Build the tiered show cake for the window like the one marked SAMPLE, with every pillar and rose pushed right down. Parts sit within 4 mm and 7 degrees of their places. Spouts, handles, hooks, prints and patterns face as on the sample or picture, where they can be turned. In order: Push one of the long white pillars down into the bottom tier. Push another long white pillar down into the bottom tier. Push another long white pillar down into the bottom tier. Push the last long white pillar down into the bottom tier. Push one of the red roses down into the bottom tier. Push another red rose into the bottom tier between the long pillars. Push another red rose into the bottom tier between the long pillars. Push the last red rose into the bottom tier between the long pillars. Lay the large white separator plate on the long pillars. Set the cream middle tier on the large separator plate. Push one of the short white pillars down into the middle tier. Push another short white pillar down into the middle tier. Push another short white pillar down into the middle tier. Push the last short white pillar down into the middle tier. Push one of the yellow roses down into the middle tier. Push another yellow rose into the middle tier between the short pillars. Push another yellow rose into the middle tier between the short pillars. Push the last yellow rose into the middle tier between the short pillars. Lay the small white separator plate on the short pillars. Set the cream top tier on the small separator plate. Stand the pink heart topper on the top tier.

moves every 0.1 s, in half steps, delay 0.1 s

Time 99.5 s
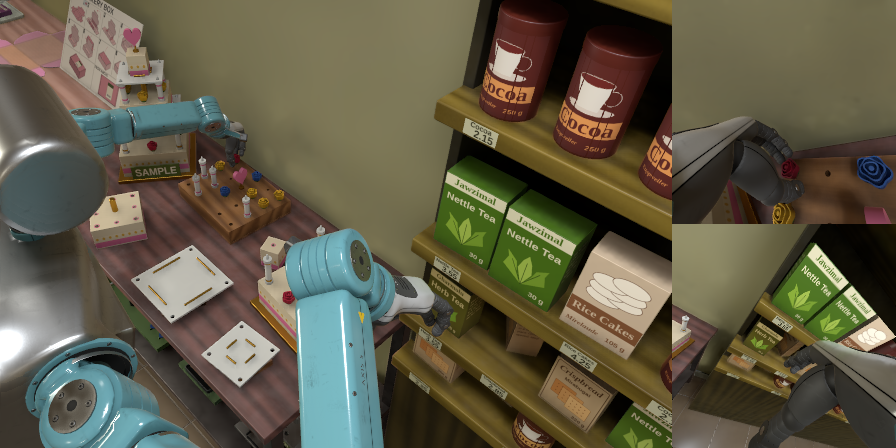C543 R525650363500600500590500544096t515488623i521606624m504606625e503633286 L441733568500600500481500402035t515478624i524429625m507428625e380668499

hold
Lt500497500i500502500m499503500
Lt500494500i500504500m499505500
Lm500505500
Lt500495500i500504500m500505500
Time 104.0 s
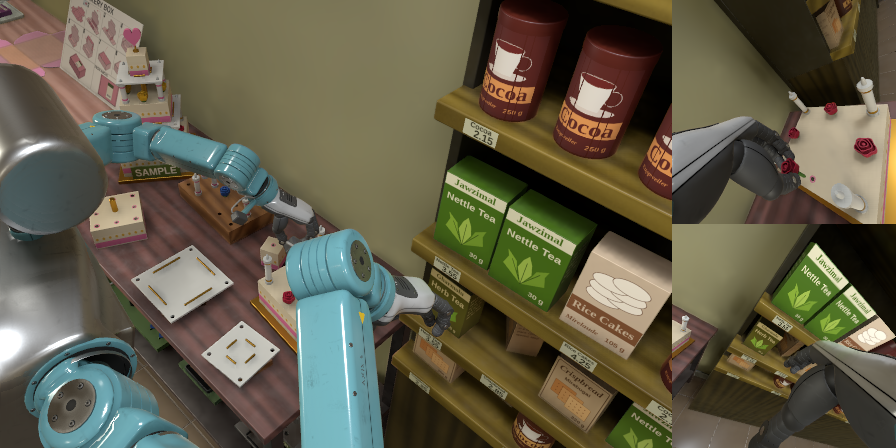C543 R525650363500600500590500544096t515488623i521606624m504606625e503633286 L487713465500600500401500489016t516469624i524437625m506437625e397667495

hold
L500502500
hold
hold
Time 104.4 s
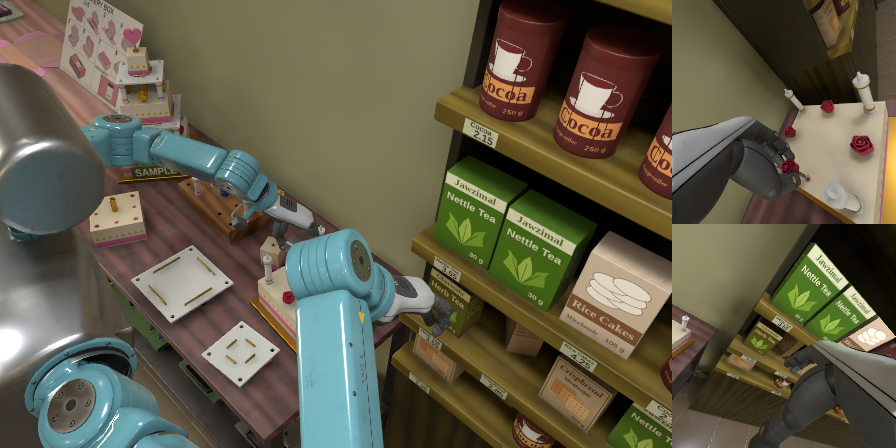C543 R525650363500600500590500544096t515488623i521606624m504606625e503633286 L487715465500600500401500489016t516469624i524437625m506437625e396669494

hold
L497506498502500497500
L494512498504500495500
L496518499
L499518502i498511496m500511495
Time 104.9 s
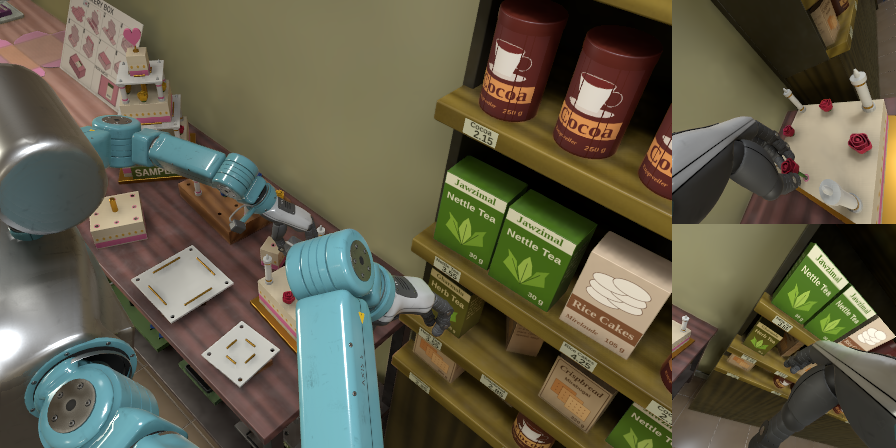C543 R525650363500600500590500544096t515488623i521606624m504606625e503633286 L486716465502600501401502489016t516469624i524437625m506437625e395670494

L500512500
hold
hold
L500516500
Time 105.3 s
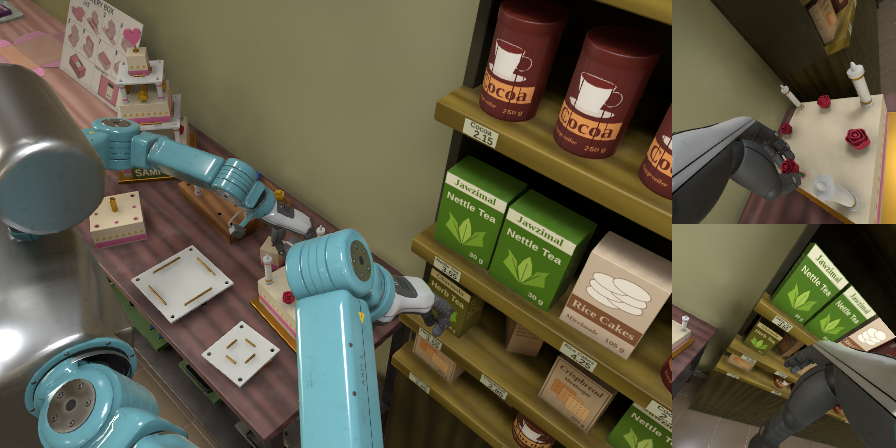C543 R525650363500600500590500544096t515488623i521606624m504606625e503633286 L486718465502600501401502489016t516469624i524437625m506437625e395671494

L500530500
L497536500
L498534499
L498524499
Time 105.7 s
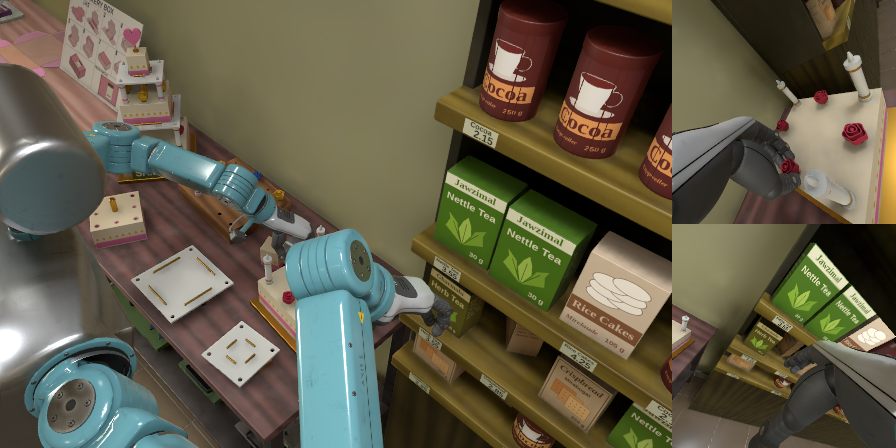C543 R525650363500600500590500544096t515488623i521606624m504606625e503633286 L486723465502600501401503489016t516469624i524437625m506437625e394674493

hold
L499508502
L499504502
L500504500
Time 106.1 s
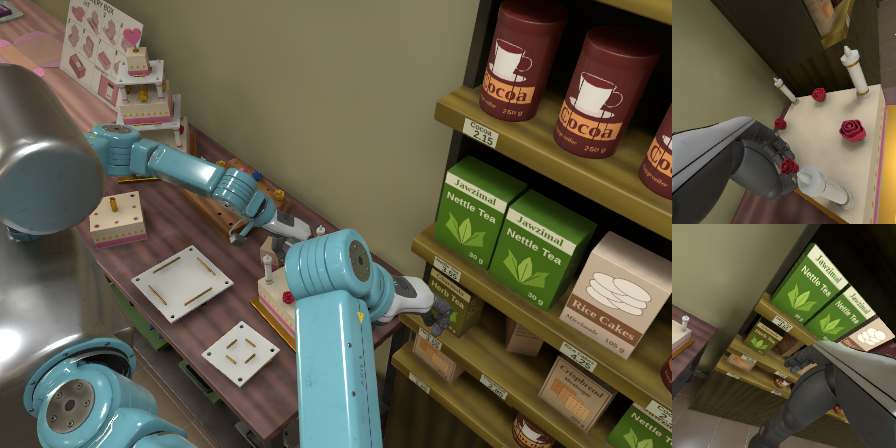C543 R525650363500600500590500544096t515488623i521606624m504606625e503633286 L486724465503600501401503489016t515469624i524437625m506438625e394674493

hold
hold
Rt500505501i500495501m500494500 Lt500489497i499505498m500506498
Rt500511501i500489501m500489500 Lt499500500i500501500m500501500
Ri500488501m500488500 Lt500501500i500499500m500499500
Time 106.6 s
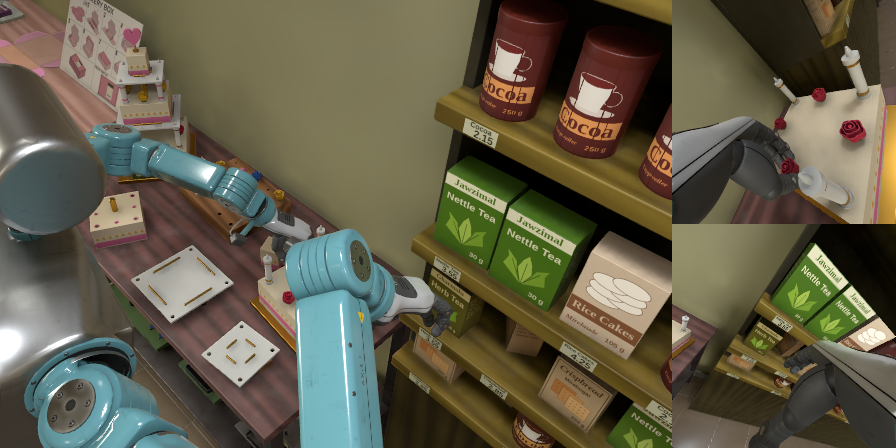C543 R525650363500600500590500544096t515490624i521603625m504603625e503633286 L486724465502600501401503489017t515469624i524437625m506437625e394674493

Rt500512500i500489500m500488500 Lt500501500i500498500m500498500
Rt500509501i500496501m500497500 Lt500501500i500498500m500498500
Rt500502500i500499500m500499500 Lt500502500i500497500m500497500
Rt500505500i500498500m500498500 Lt500510500i500491501m500490500
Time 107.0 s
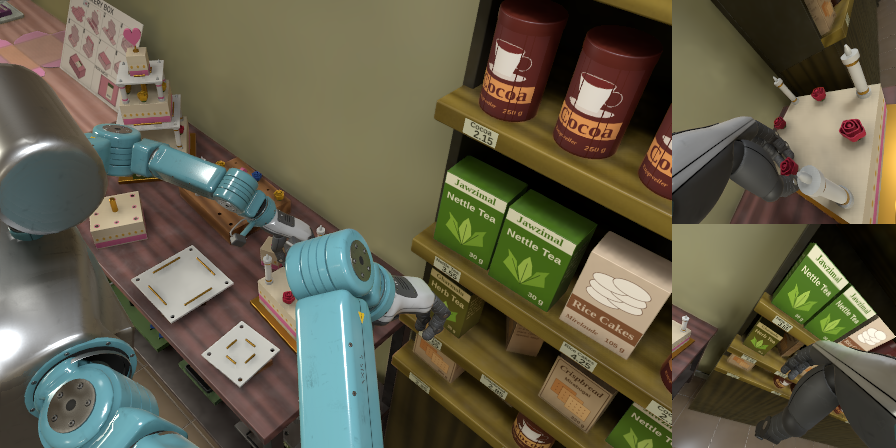C543 R525650363500600500590500544073t515504625i521591626m504592625e503633286 L486724465502600501401502489021t515471624i524435625m506435625e394674493

Rt501516500i500489500m500493500 Lt500510500i500490501m500489500
Rt500501500i500501500m500498500 Li500493500m500492500
Ri500501500m500499500
Ri500504499
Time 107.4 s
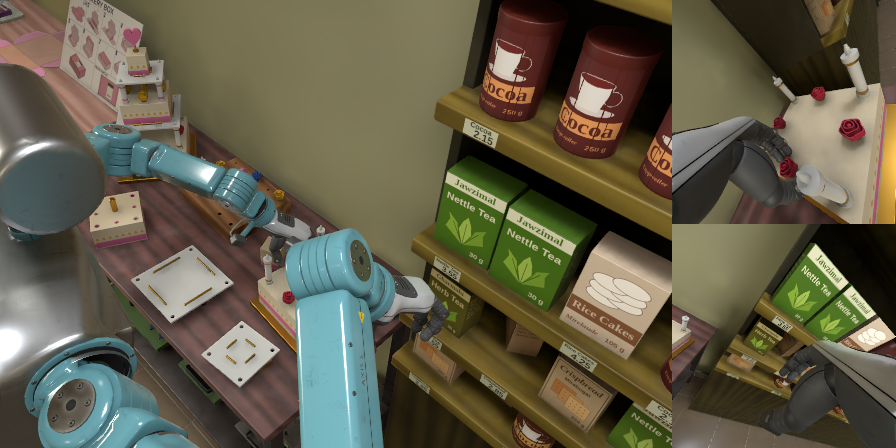C543 R525650363500600500590500544065t515509625i521589626m504589625e503633286 L486724465502600501401502489041t515481624i524425625m506424625e394674493

hold
R496504505499500502500t500498500 L500490500
R487510515498498503500 L500474500
R473520530498496506500 L499452502e503472512
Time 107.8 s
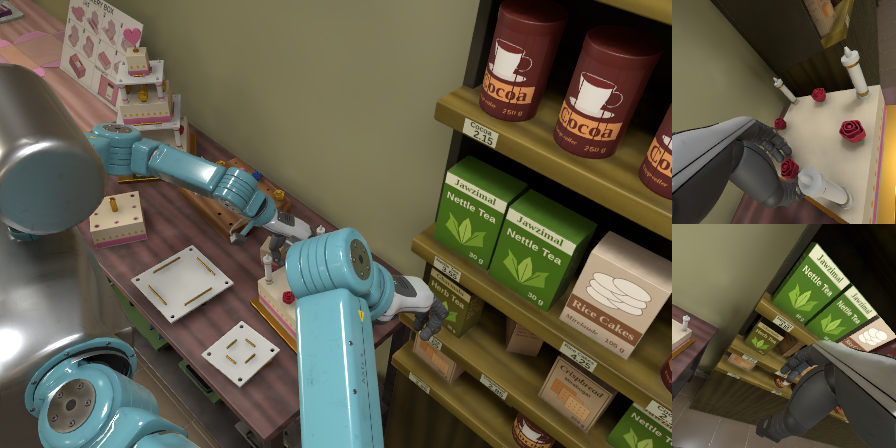C543 R524651364499600500590501544069t515505625i521589625m504589625e503633286 L486723465502600501401502489041t515481624i524425625m506424625e395674493

R456530547497492510500 L498426503
R446538560497492515500 L487414511497496500500
R442542569498492513500 L471412519496490499500
R441546574501492513500 L452440532492482497500
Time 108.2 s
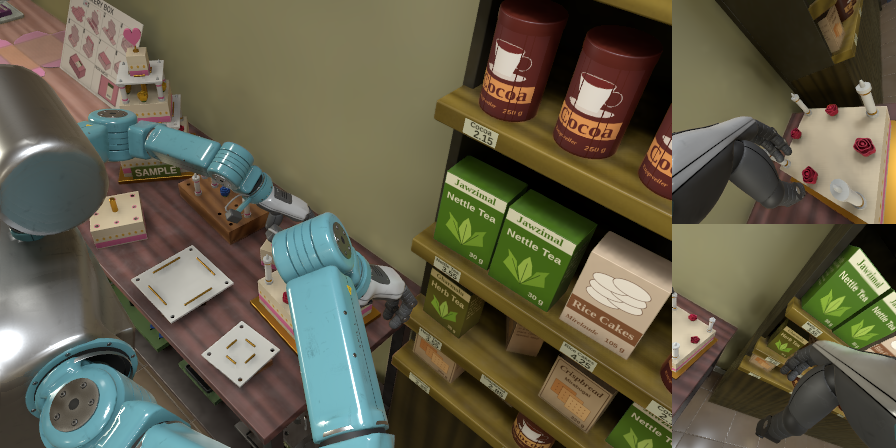C543 R513658376490599497586510549070t515504625i521589625m504589625e509631297 L483705467503600500401503486041t515481624i524425625m506424625e393665497

R443550572503494510500e527496564 L434484546490476497500
R447552573506496509500e523496564 L425526552487472498500
R453552575508498506500e522504568 L426550550487474498500
R457554575510500503500 L430562548488476496500
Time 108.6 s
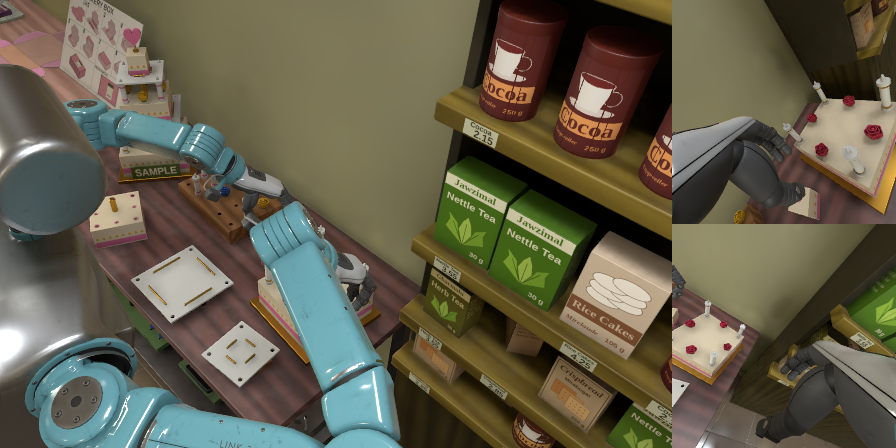C543 R501669392484599500584514553070t515504625i521589625m504589625e515631311 L469708477506599492406503467041t515481624i524425625m506424625e375665500

R459556577510500500500 L433566548488476496500
R461558578508500499500 L435566545490476497500
R464560577506502499500 L439562542490478497500
R465560576507504498500e503524591 L449550532491482499500
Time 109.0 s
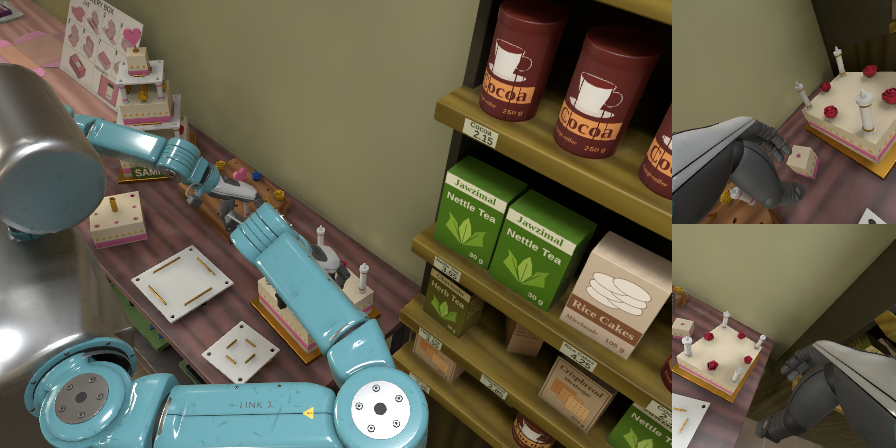C543 R494680407484599505584511553070t515504625i521589625m504589625e518634325 L457719485510599486412502453041t515481624i524425625m506424625e361666499

R465560576510504497500e496530591 L464536523494486498500
R466562574510502497500e490536585 L481520513
R465566571511502495500e487542579
R470570562512502497500e483546567 L499500502
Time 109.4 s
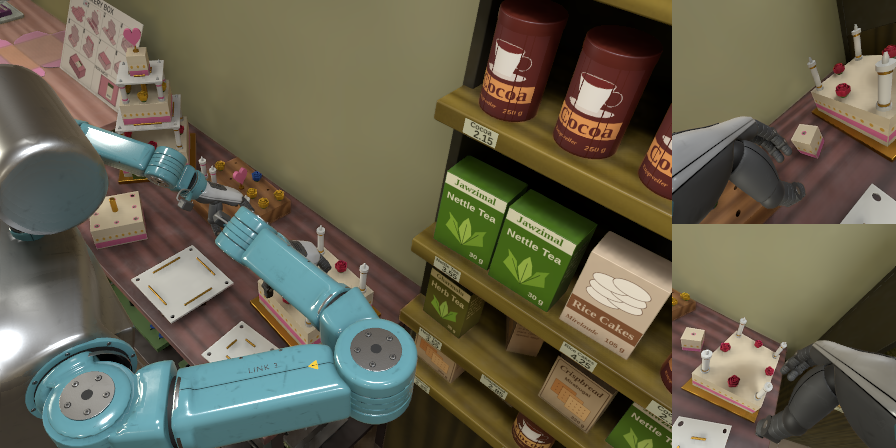C543 R487693423486599511586506551070t515504625i521589625m504589625e517641345 L450726489512598483416501446041t515481624i524425625m506424625e353665498

R475574551511502498500
R484568535508502499500
R490554517
R495534506
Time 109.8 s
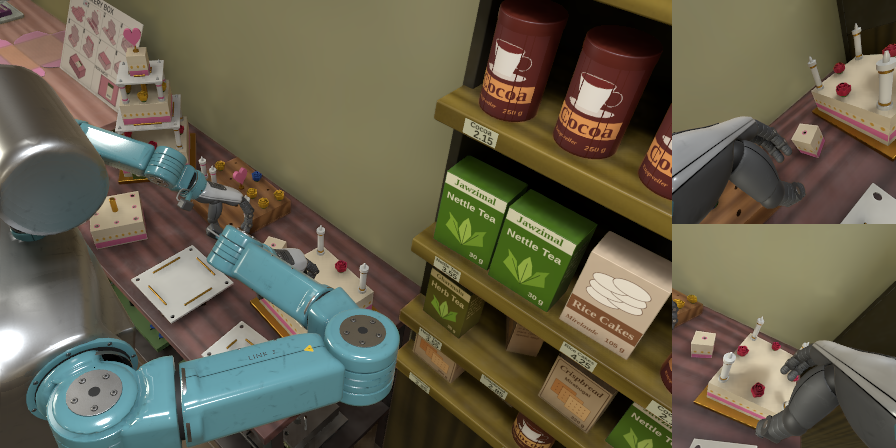C543 R482709433488598517586502550070t515504625i521589625m504589625e513653357 L450726489512598483416501446041t515481624i524425625m506424625e353665498

R499514502501500498500
hold
hold
B499500501
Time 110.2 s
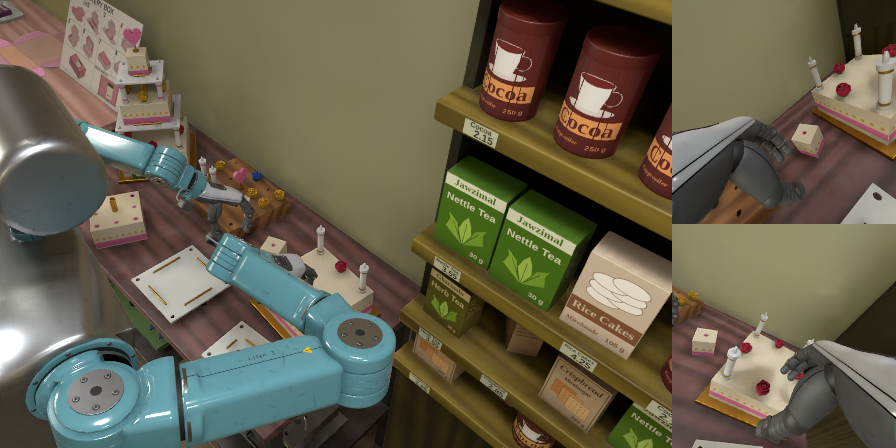C543 R481711433489598518586501550070t515504625i521589625m504589625e513654357 L450726489512598483416501446041t515481624i524425625m506424625e353665498

B491497509
B477491524
B465485537
B459481543
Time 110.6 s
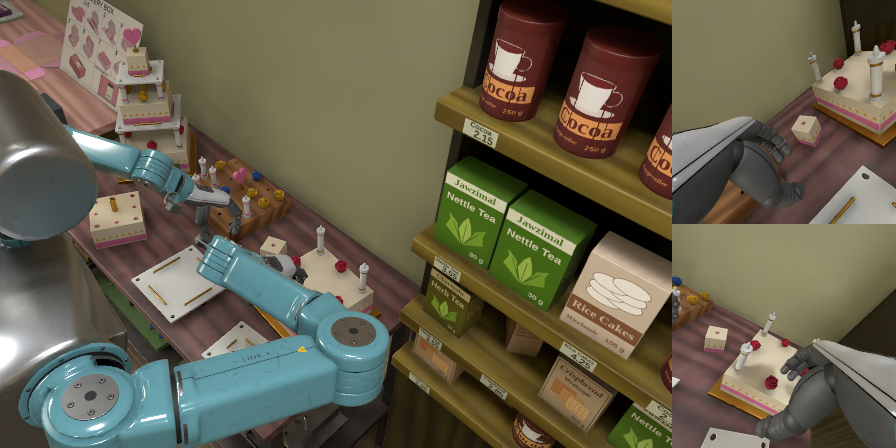C543 R472711431488598517583501556070t515504625i521589625m504589625e508654358 L437726485513598484420501441041t515481624i524425625m506424625e339665487

B460482541
B470487531
L501502501 B485494516
hold
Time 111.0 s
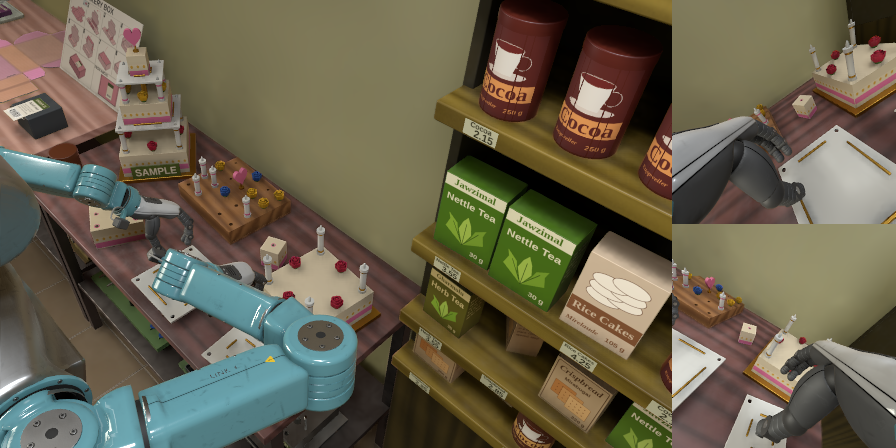C543 R458710426487598516577500563070t515504625i521589625m504589625e502654356 L418726476515598486425502433041t515481624i524425625m506424625e322665471

hold
hold
hold
hold
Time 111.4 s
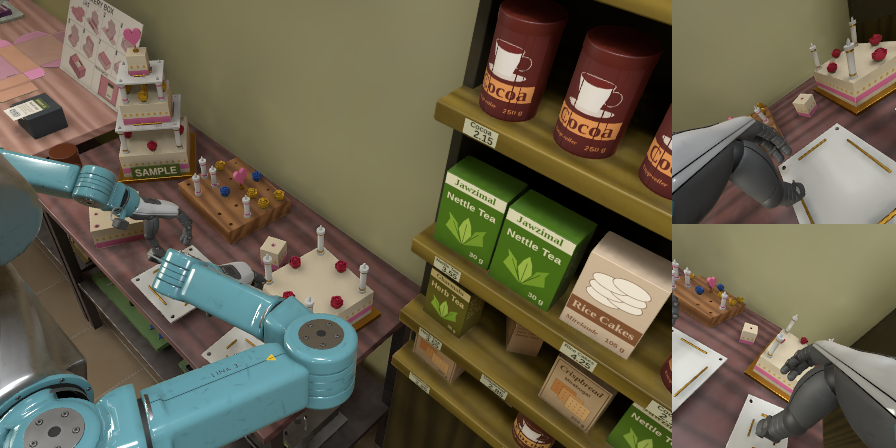C543 R458711427486598516577501563070t515504625i521589625m504589625e501654357 L418726477515598485425501433041t515481624i524425625m506424625e321665470

hold
R493506507 L487500507499496499500t500504500i500496500m500497500
R484514518501500501500 L472502514496490499500t500510500i500490500m500491500
R470528535503498503500 L452506522493484496500t500514500i500486500m500487500
R460538548503498503500 L441508528490480496500
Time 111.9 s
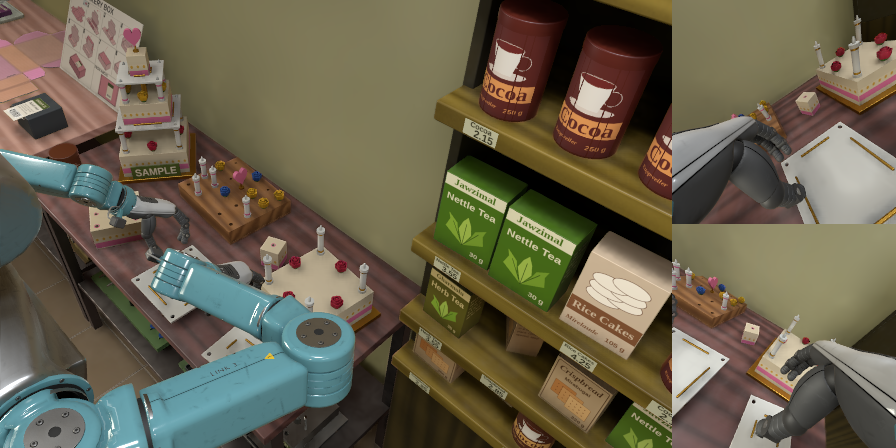C543 R456713429485598516577501564070t515504625i521589625m504589625e499657360 L414726479516597484429501430052t515487624i524419625m506419625e316663468

R452544554506498503500e456530549 L450516524492484497500
R450544558506498503500 L472524514496490499500
R452546556506498503500 L487518504
R457544551504500504500 L496506501
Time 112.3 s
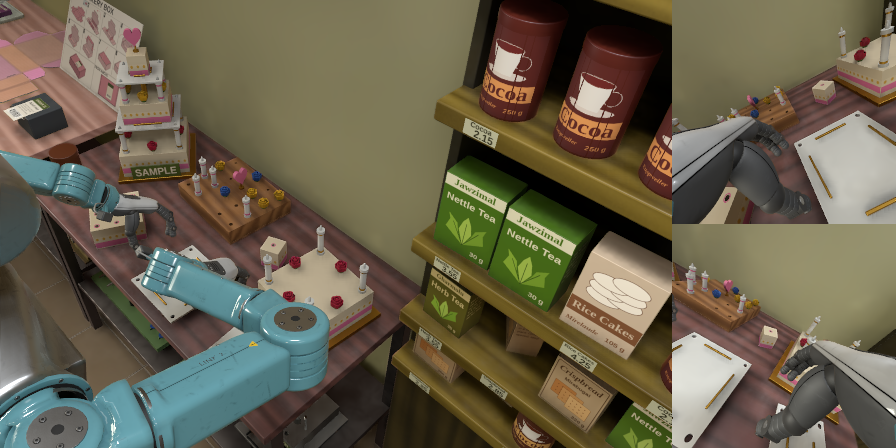C543 R447721440483597518576501565070t515504625i521589625m504589625e491662368 L406729483520596481436498423069t515495624i524411625m506411625e311660466

R472538531
R487530516
R496518504
R500506500 L500500500
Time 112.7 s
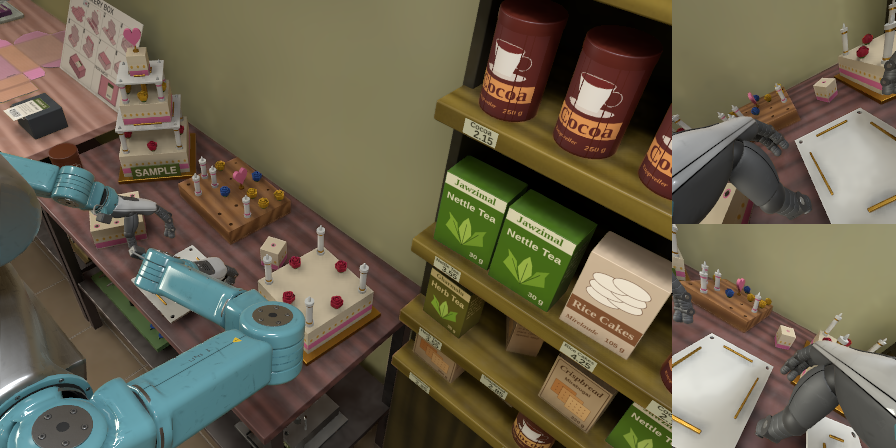C543 R441729447482596520576501565070t515504625i521589625m504589625e484668373 L406730483520596481436498423069t515495624i524411625m506411625e311660466

hold
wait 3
L501500501
hold
hold
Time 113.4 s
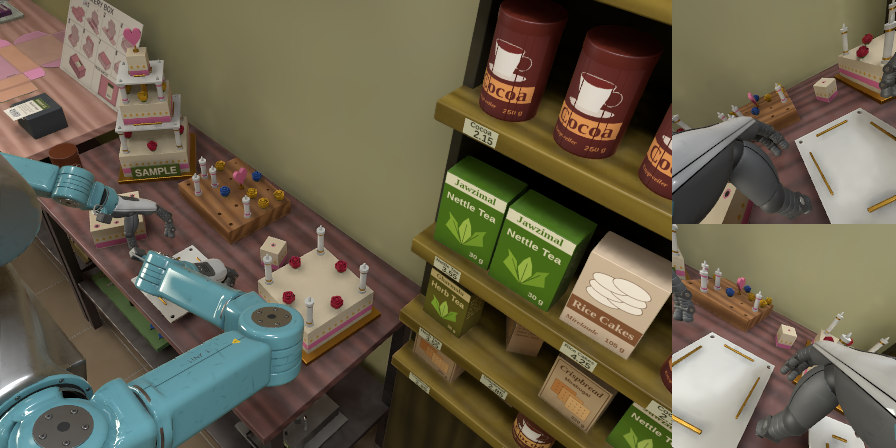C543 R441730447482596520576501565070t515504625i521589625m504589625e484669373 L406730483520596481436498423069t515495624i524411625m506411625e311660466

hold
R500516500e499502501 L500516500
R500534500e494510500 L499534499
R499550501e489524497 L499550499
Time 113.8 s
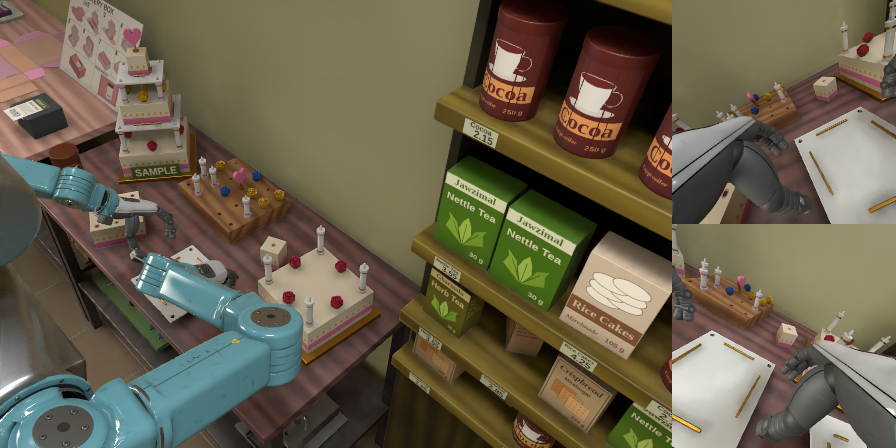C543 R441732447482596520576501565070t515504625i521589625m504589625e483669373 L406732483520596481436498423069t515495624i524411625m506411625e312661466

R500556503e486530497 L501556499
R496546504e486524500 L506546494
R493528507 L509528492
R490510510 L509510489
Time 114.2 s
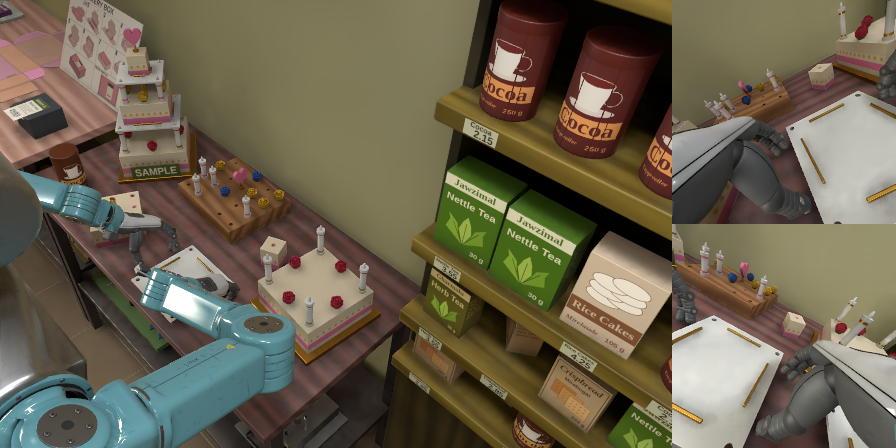C543 R440742448482596520576501565070t515504625i521589625m504589625e481674373 L406742482520596481436498423069t515495624i524411625m506411625e314666466

R489502511 L510502490
L507500493
hold
L504500496499500499500t503501500
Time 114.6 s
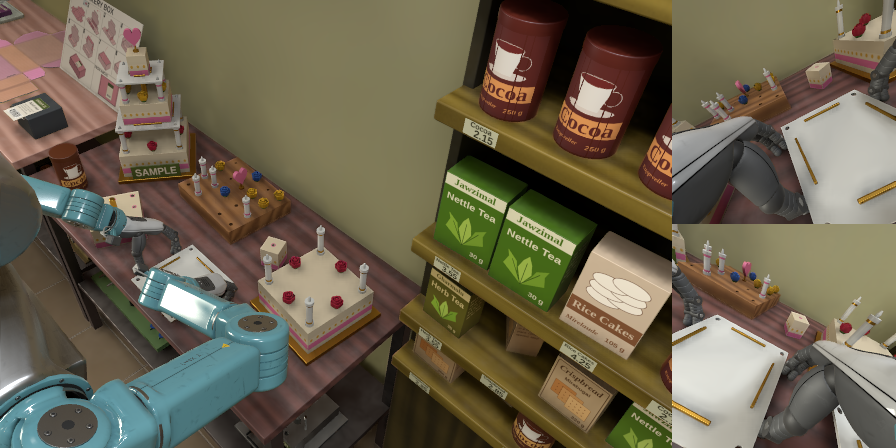C543 R439743449482596520576501565070t513504625i520589625m504589625e478675374 L407743481520596482436498423069t513495624i523411625m506411625e315668466

Rt503500500 Li500500501
R497498503t503501500i501498501m500498500 L503498497t503498500i500502500m500502500
R496488501t502500500m500499500 L501488496m500501500
R496474501503498500500i501498500 L504474496t502497500
R499452501 L506452497i501502500
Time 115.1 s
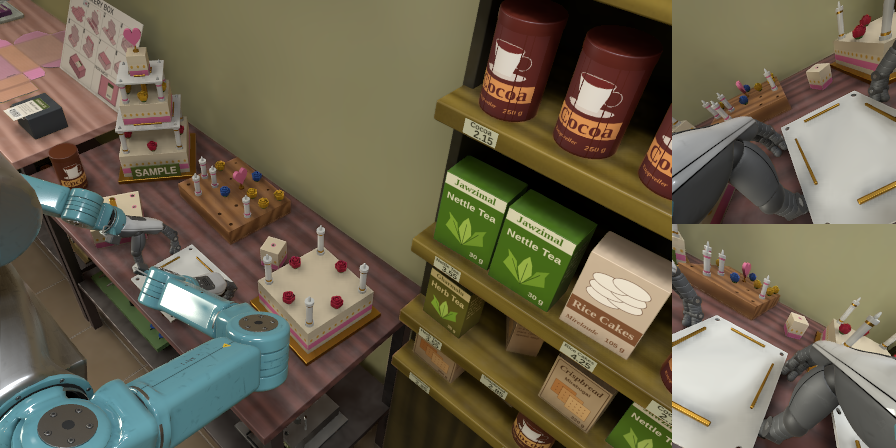C543 R439741449482596520576501565069t513505624i520588626m504588625e479674374 L407741481520596481437498423067t513494624i523412625m506412625e314667466

R501434501e516462504 L507434496
R506420500e521452504 L513420496
R513410499500500500500e525448500 L520410494m500501500
R524408496e530448493 L531408492
